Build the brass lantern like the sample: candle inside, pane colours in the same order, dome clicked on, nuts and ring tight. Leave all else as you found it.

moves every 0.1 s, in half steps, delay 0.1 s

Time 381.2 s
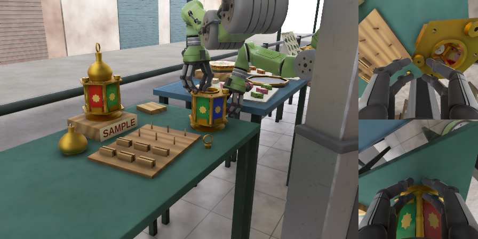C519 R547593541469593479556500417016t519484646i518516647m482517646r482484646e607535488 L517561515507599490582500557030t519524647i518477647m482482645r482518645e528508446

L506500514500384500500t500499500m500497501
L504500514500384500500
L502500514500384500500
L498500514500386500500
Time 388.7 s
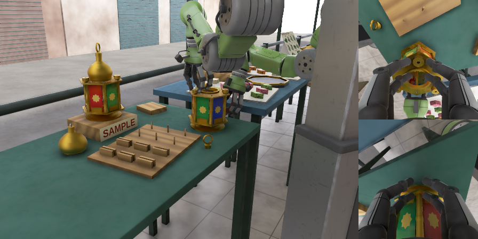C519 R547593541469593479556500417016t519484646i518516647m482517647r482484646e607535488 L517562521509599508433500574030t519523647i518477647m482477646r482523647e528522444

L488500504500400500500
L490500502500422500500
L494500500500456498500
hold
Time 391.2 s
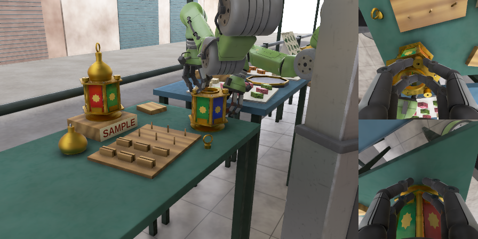C519 R547593541469593479556500417016t519484646i518516647m482517647r482484646e607535488 L517563521508599509427500568015t519515645i518484646m482495641r482504642e528523444

L504498500500512498500
L504498500500512498500
L504498500500514500500
L506498498500522500500
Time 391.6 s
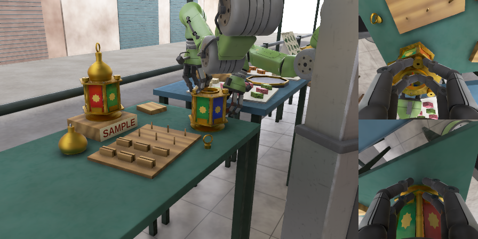C519 R547593541469593479556500417016t519484646i518516647m482517647r482484646e607535488 L517563521509599508432501574015t520515645i518484646m482495641r482504642e528522444

Rm500504502 L506498498500528500500
L504498498500522500500
hold
hold
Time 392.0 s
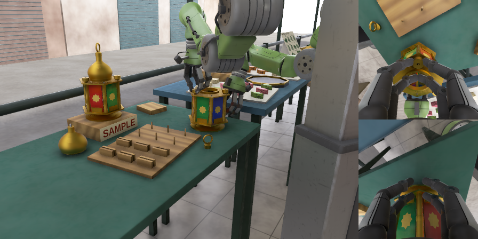C519 R547593541469593479556500417016t519484646i518516647m482517646r482484646e607535488 L517563521510599506444501583014t520515645i518484646m482495641r482504642e528521444

L506498498502516500500
L506498496502530500500
L506498496500534498500
L508498496500532498500i501546467
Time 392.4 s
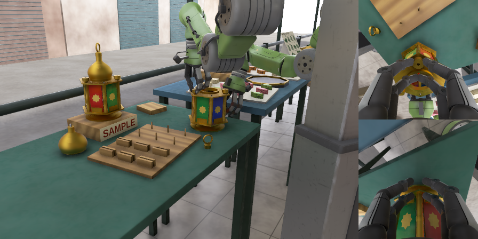C519 R547593541469593479556500417016t519484646i518516647m482517646r482484646e607535488 L517563520510599506453500588014t520515645i518485646m482495641r482504642e528521444

Rm500503503 L508498498500522500500i501546467
L506500498i501546467
R502514494 Li502546467
Li502546467
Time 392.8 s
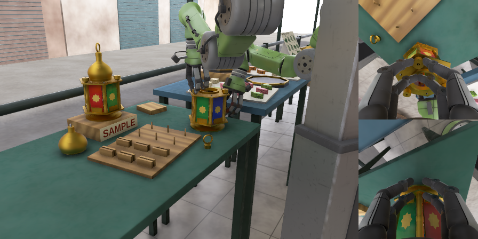C519 R547593541469593479556500417016t519484646i518516647m482517646r482484646e607535488 L517563520511599504466500594014t520515645i518485646m482495641r482504642e527520444

R502512494 Lt498474486i502537478m500526483r500473482
L506498498t499491497i501514495m500510496r500490496
L506496498t500501500i500500501m500500501r500500501
Lt500501500i500499500m500499500r500501500
Rm500504503 L504496500t500500499i500499499m500499499r500501499
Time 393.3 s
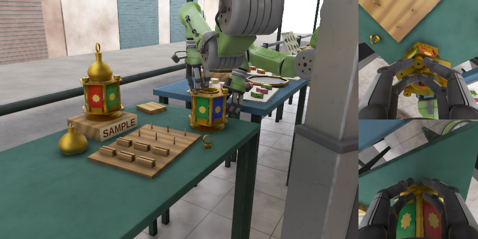C519 R547593541469593479556500417016t519484646i518516647m482516646r482484646e607535488 L518562520511599504466500594017t520517646i518484646m482494642r482505643e527520444

L504496500t500500499i500498499m500499499r500501499
L504496500t499503499i500496499m500493500r500507500
L504496500t498505500i500495500m500490503r500512503
Rm500505503 L502496500500496500500t498505501m500489504r500513504
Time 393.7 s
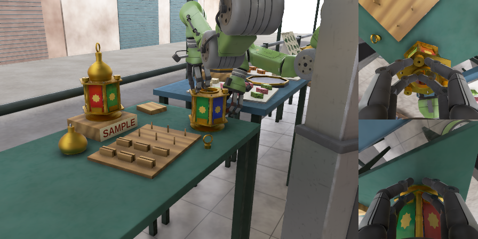C519 R547593541469593479556500417016t519484646i518516647m482516647r482484646e607535488 L519562520511599504467500594022t520520646i518481646m482491642r482508642e528519445

L498498504500474500500t499502501m500491504r500510503
L496500506500446500500t500499501i500499501m500494502
L494502508500418500500m500496501r500503501
Rm500506503 L490502508500404500500t500499500
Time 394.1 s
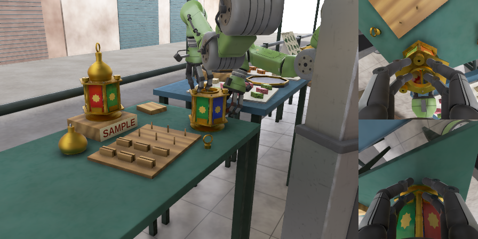C519 R547593541469593479556500417016t519484646i518516647m482516647r482484646e607535488 L519561521510599506449500586030t519524647i518477646m482479646r482521646e528521445

L490502508500410498500r500502500
L492500506500428498500r500501500
L496500502500458500500
hold
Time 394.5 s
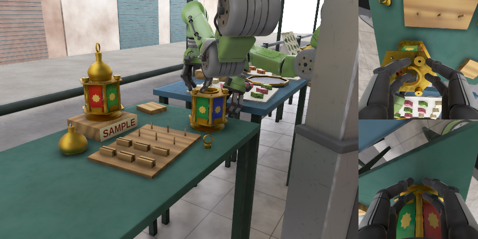C519 R547593541469593479556500417016t519484646i518516647m482516647r482484646e607535488 L517562523506599511408501540029t519523647i518477647m482478646r482523646e528525444

Rm500506502
hold
Lt500497500i500503500m500502500r500497500
Lt500492500i500509500m500508500r500492500
R502514494m500506503 L500502500t500496500i500503500m500503500r500497500
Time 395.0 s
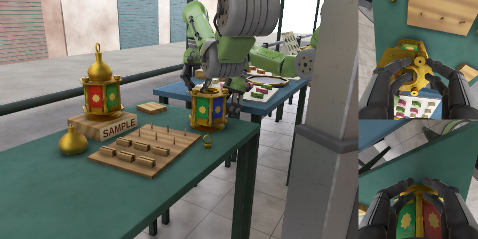C519 R547593541469593479556500417016t519484646i518516647m482517646r482484646e607535488 L516562523504599512406500534028t519522647i518478647m482478646r482522647e528525444

Lt500491496i500513495m500513495r500488495
L500504498t500480490i500528485m500527486r500473486
Lt500469482i500541472m500540473r500460473
Lt500468481i500542471m500533477r500467477
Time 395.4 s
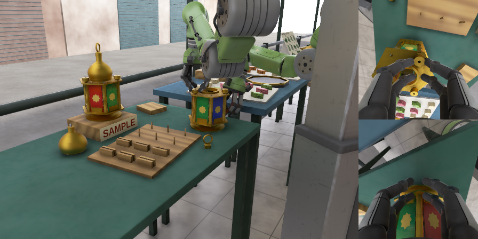C519 R547593541469593479556500417016t519484646i518516647m482517646r482484646e607535488 L516562523504599512406500534017t519518646i518485645m482492642r482509642e528525444

L502500498500508500500t500466480i500543470m500531478r500468478
L504498498500514500500m500531479r500469479
L504498498500518500500t500467481
Rm500506504 L504498498500518500500r500469478
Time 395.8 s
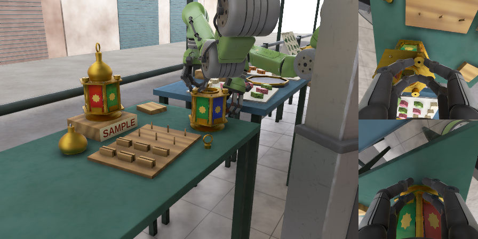C519 R547593541469593479556500417016t519484646i518516647m482517646r482484646e607535488 L516563523505599511408500539015t519517645i518485645m482495640r482505640e528525444

hold
L502498498500504498500
hold
hold
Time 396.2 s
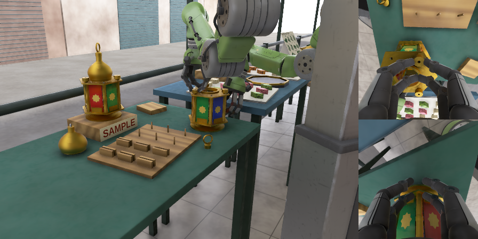C519 R547593541469593479556500417016t519484646i518516647m482516647r482484646e607535488 L517562523506599511412500547015t519517645i518485645m482496641r482505641e528525444

R502514494 L504500496500514500500
L504500496500528500500
L506498496498534500500
L504498496500530500500
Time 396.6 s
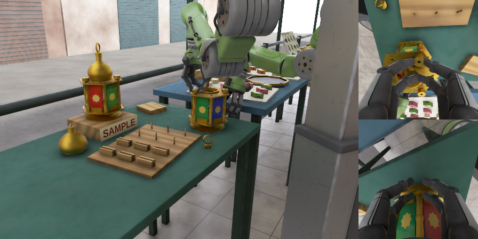C519 R547593541469593479556500417016t519484646i518516647m482517647r482484646e607535488 L517563522507599510417500555015t520517645i518485645m482496641r482505641e528524444

L504500496500520500500
Rm500506503
hold
hold
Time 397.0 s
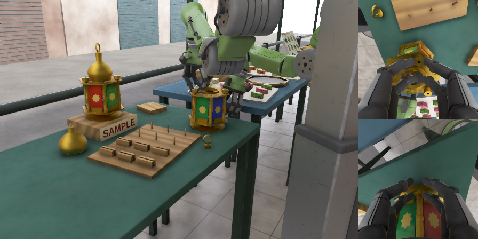C519 R547593541469593479556500417016t519484646i518516647m482517647r482484646e607535488 L518563522508599509425500566015t521517645i518486645m482496641r482505641e528523444

L502498496500516500500
L504498496500528500500
L504500496500534500500
L504498494500532500500t497467481i501543470m500531477
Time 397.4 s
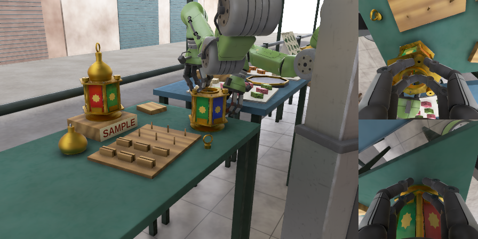C519 R547593541469593479556500417016t519484646i518516647m482517647r482484646e607535488 L518563522509599508431500573015t521517645i518485645m482496641r482505641e528523444

L502498496500522498500i501543470
Li502543470
Li502543470
Li502543470
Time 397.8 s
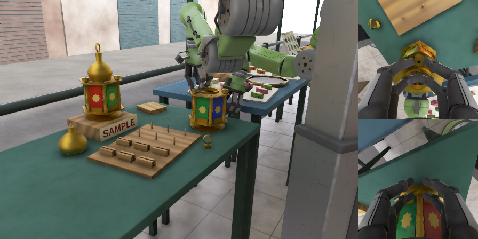C519 R547593541469593479556500417016t519484646i518516647m482517647r482484646e607535488 L518562521511599507443501582015t520516645i518485645m482496641r482505641e528522445

L502500498500504500500i502543470
L502500498500514500500i502543470
Rm500506502 L502498496500524500500i502543470
L502498496500528500500i502544470
L502500496500528500500i502544470
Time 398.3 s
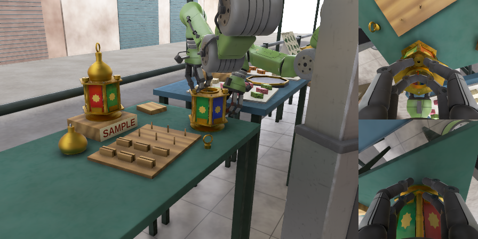C519 R547593541469593479556500417016t519484646i518516647m482517647r482484646e607535488 L518562521511599506449500586015t520516645i518485645m482496641r482505641e528522445

L502500496500518500500i502544470
Rm500505503 Li503544469
Li503544469
Li503544469
L502500498500506500500i503544469
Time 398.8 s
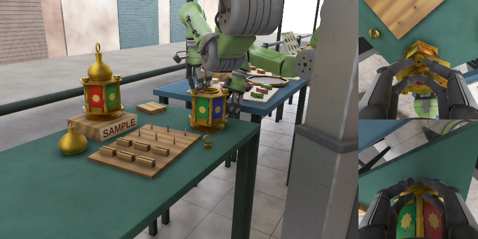C519 R547593541469593479556500417016t519484646i518516647m482517646r482484646e607535488 L519562520512599505459501591015t520516645i518485645m482496641r482505641e527521445

L502500498500512500500t497468482i503544469
Rm500505504e502504496 L502500496500518500500i503544469e500488500
L502500496500522500500i503544469
L502500496500524500500i503544469
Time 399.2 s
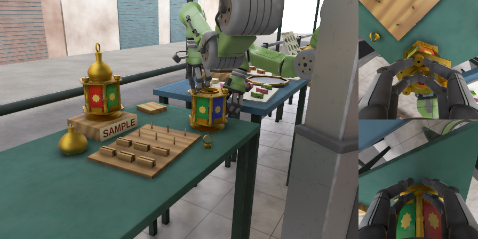C519 R547593541469593479556500417016t519484646i518516647m482517646r482483646e607535488 L519562520512599504466501594015t520516645i518485645m482496641r482505641e527520445

Li503544469
R502516494 L502500498500508500500i503544469
Rm500506503 Li504544469
R502514494 Li504544469
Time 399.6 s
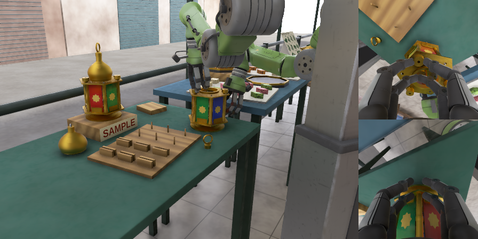C519 R547593541469593479556500417016t519484646i518516647m482516647r482483646e607535488 L519562520512599503473501596015t520516645i518485645m482496641r482505641e527519445

Li504544469
L502500498500506500500i504544469
L502500498500518500500i504544469
L502500496500528500500i504544469
L502498496500524500500i504544469
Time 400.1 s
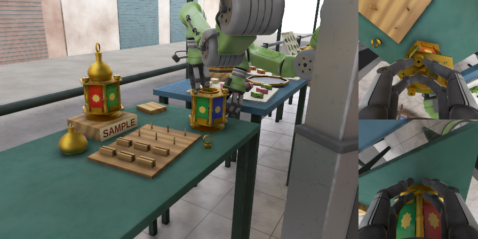C519 R547593541469593479556500417016t519484646i518516647m482517647r482483646e607535488 L519562519512599502480501598015t520516645i518485645m482496641r482505641e527518445

Li504544469
Li504544469
Li504544469
L502500498500506500500i505544469
L502500498500518500500i505544469
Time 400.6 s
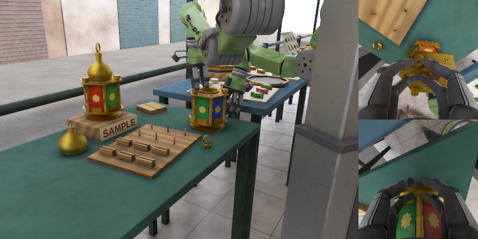C519 R547593541469593479556500417016t519484646i518516647m482517647r482483646e607535488 L519562519512599501486501599015t520516645i518485645m482496641r482505641e527517445

L502500496500528500500i505544469
Rm500506502 L502500496500522500500i505544469
Li505544469
Li505544469
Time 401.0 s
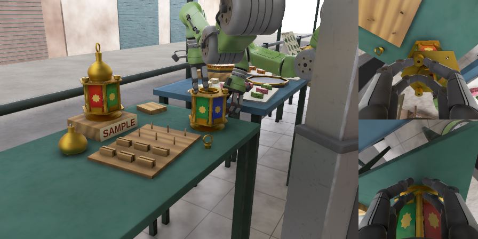C519 R547593541469593479556500417016t519484646i518516647m482517646r482483646e607535488 L519562519512599499497501600015t520516645i518485645m482496641r482505641e527517445

Li505544469
R504512496t500497500i500503500m500509503r500497500 Lt498475488i503536479m500525484r500475484
R510504498t500495500i500505500m500511503r500496500 L502498498t499491497i502514495m500509496r500491496
R516496504m500512503r500496500 Lt500501500i500500501m500500501r500500501
R526478512 L500496500t499501500i500499500m500499500r500501500
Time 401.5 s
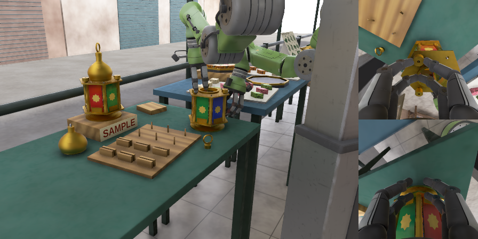C519 R548593541470593479556500417023t519480646i518519647m482523648r482481646e607535488 L519562519512599499498501600017t521517645i518484646m482495642r482506642e527516445

R536460522m500498499 Lt499502499i500499499m500499499r500501499
R546450528m500494498 L500496498t499502500i500499499m500499499r500501499
R548442530 Lt500506500i500495499m500492501r500508501
R530438520500500498500m500496499 L500496498t499512501i500487500m500482504r500518504
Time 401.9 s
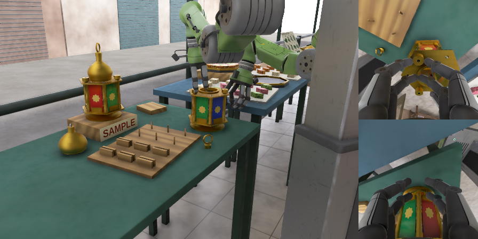C519 R556585546469593480556501417026t519479646i518521647m482524648r482479646e609535489 L519562519512599499499501600023t520520645i518481646m482493641r482508642e527516445

R510434506502500496500 L500496498t499517501i500483500m500475504r500525504
R498422498508502486500 L500496498t499519501i500481501m500473503r500526503
R496414494512504478500 L500496498t499519501i500481501m500475502r500525502
R500418494512504476500 L500494496t499519500i500481501m500477501r500523501
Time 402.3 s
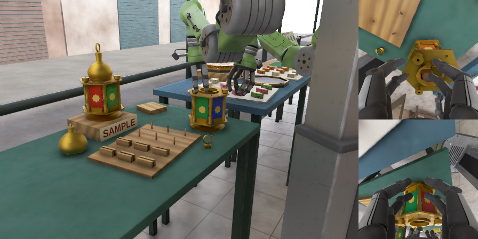C519 R559570548475596485555501416026t519479646i518521647m482521647r482479646e608533492 L519561519512599499499501600060t519539647i518463646m482466646r482534646e527516445

R506428492512504478500 L500494496t500516500i500483500m500481500r500519500
R518440486512504478500 L498490496t500509500
R536458480512504480500 L490474492t500503500
R550478476510504482500 L472466484m500497500r500503500
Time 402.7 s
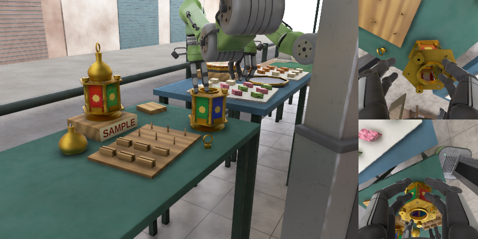C519 R562556546491599494552500414026t519479646i518521647m482521647r482479646e606523490 L518559518512599499500501600096t519557647i518445647m482445647r482555647e527515445

R548490476508504484500 L446478472
R536496482508502486500 L422494460
R518498492 L408502454500496502500
L402506452502494504500
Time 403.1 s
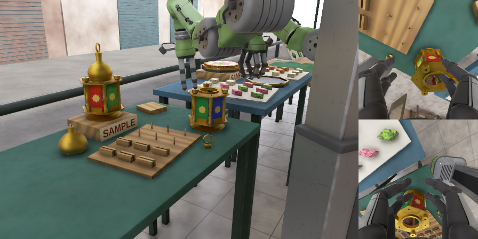C519 R571554543501600500550500413026t519479646i518521647m482521647r482479646e609519483 L506556512512599499499501600097t519557647i518443647m482443647r482557647e525512443

L402508450500494506500
L402506452500496506500
L404506452500496506500
L402506452500494506500
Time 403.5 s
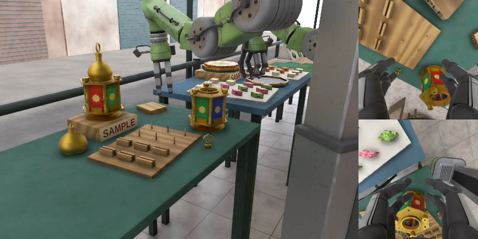C519 R571554543501600500550500413026t519479646i518521647m482521647r482479646e610519482 L484557502510600501495500600097t519557647i518443647m482443647r482557647e522511439

L402506454498494506500
L400504456498494506500
L400506456500494506500
L400506456500494506500
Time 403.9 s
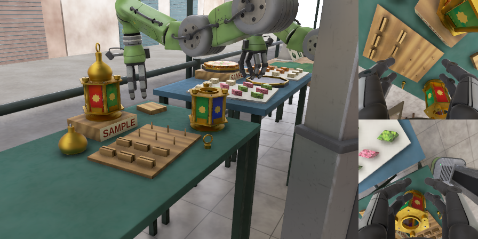C519 R571554543501600500550500413026t519479646i518521647m482521647r482479646e610519482 L463559492507600500491500600097t519557647i518443647m482443647r482557647e515510440

L400504458500494506500
L400504460500494506500
Re502488498 L400504460500494506500e468500506
Re502490498 L400504462500496506500e438486508
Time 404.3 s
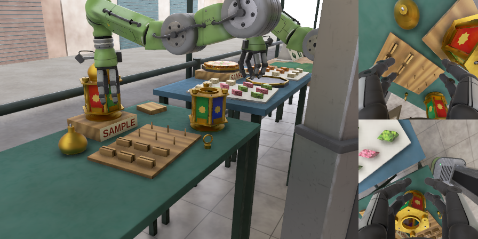C519 R571554543501600500550500413026t519479646i518521647m482521647r482479646e610519482 L441560483504600501486500599097t519557647i518443647m482443647r482557647e505509441

L402506464498496504500
L410512466498494504500
L424524470500494506500
L444536478500496506500
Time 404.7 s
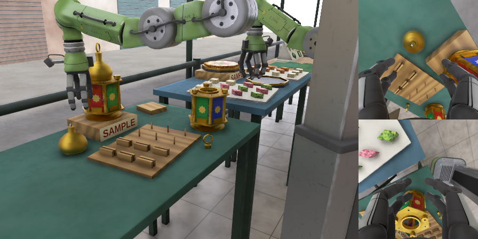C519 R571554543501600500550500413026t519479646i518521647m482521647r482479646e610518482 L421563475502600500483501598097t519557647i518443647m482443647r482557647e491506442

L468544488
L484542494
L496536498
L500524500
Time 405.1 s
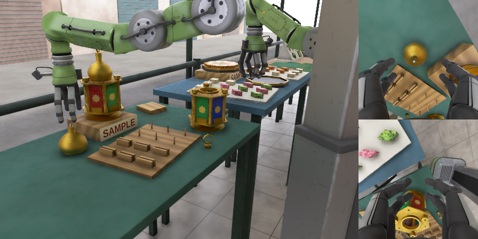C519 R571554543501600500550500413026t519479646i518521647m482521647r482479646e610518482 L414572473501600500481500598097t519557647i518443647m482443647r482557647e485507442

L502514500
L502506500
L502502500
hold
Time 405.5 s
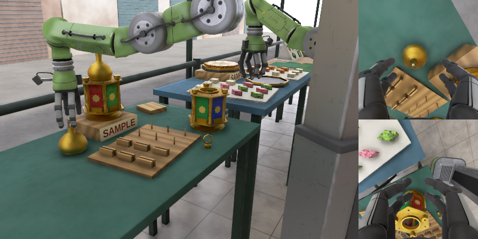C519 R571554543501600500550500413026t519479646i518521647m482521647r482479646e610518482 L414575473501600500481500598097t519557647i518443647m482443647r482557647e485509442

hold
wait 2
L504496500
L506496500
hold
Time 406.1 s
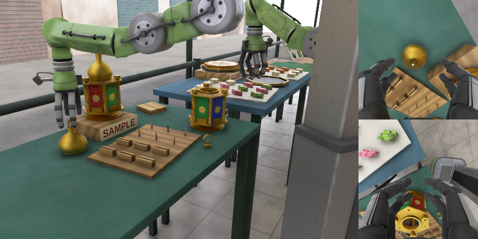C519 R571554543501600500550500413026t519479646i518521647m482521647r482479646e610518482 L414575473500600500482500598097t519557647i518443647m482443647r482557647e485509442

hold
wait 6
L504514488t500494500i500505500m500505500r500495500e504522494
L504534480e504528490
L504552480i500505500m500505500r500495500e502522492
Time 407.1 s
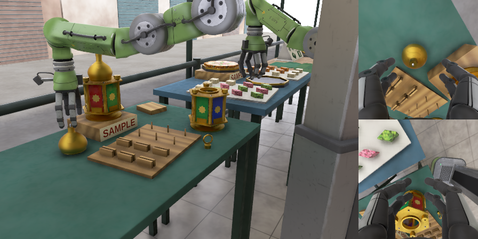C519 R571554543501600500550500413026t519479646i518521647m482521647r482479646e610518482 L414576472500600500482500598095t519556647i518444647m482444647r482557647e485511442

R502498498 L500556488t500498500i500506500m500506500r500494500
L502558494t500485499i500524499m500524499r500476499
L502548498t500501500i500499500m500501500r500499500
L502536498t500503500i500495500m500495500r500505500
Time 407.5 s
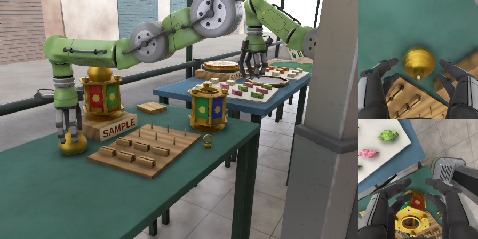C519 R571554543501600500550500413026t519479646i518521647m482521647r482479646e610518482 L414588469501600500482500598077t519548647i518454647m482454647r482546647e485515441

L504528498t500508500i500487500m500487500r500512500
L504522498r500507500
L502510500i500498500m500498500r500502500
L502502500
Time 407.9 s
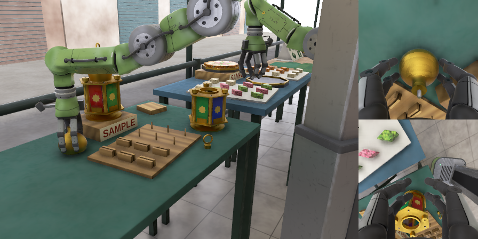C519 R571554543501600500550500413026t519479646i518521647m482521647r482479646e610518482 L414595469501600500482500598086t519551647i518449647m482449647r482551647e484516441

hold
hold
Lt500496500i500502500m500503500r500498500
Lt500494500i500505500m500505500r500496500
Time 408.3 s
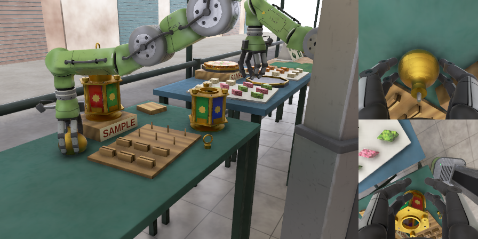C519 R571554543501600500550500413026t519479646i518521647m482521647r482479646e610518482 L414596469500600500482500598086t519551647i518449647m482449647r482552647e484516441

Lr500495500
Li500505500m500505500r500495500
Lt500504500i500505500m500505500r500495500
Li500499500m500500499r500495500
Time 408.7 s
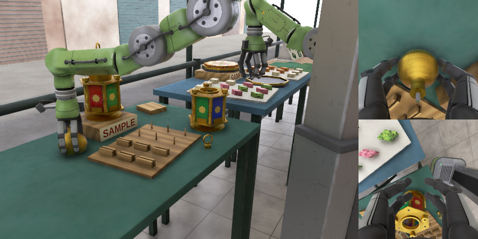C519 R571554543501600500550500413026t519479646i518521647m482521647r482479646e610518482 L414596469500600500482500598078t519546647i518453647m482453647r482547647e484516441

Lt500496500i500508500m500508500r500492500
Lt500479498i500529495m500529495r500470495
Lt500465493i500548486m500548487r500452486
Lt500463491i500553482m500552482r500446481
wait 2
